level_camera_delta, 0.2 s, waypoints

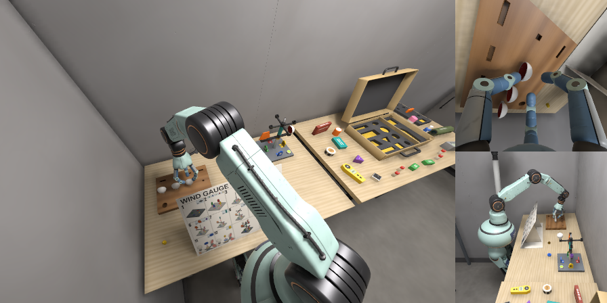R -199 677 371, 11 95 -31, 31 -32 -89, 40, tips 0 -28 147, 24 14 146, -24 14 146. Base. Camera 771, 0 78 62, 100 0 0

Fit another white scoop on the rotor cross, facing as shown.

R502518494500500500501t500500500i500500500m499501499 B500500500
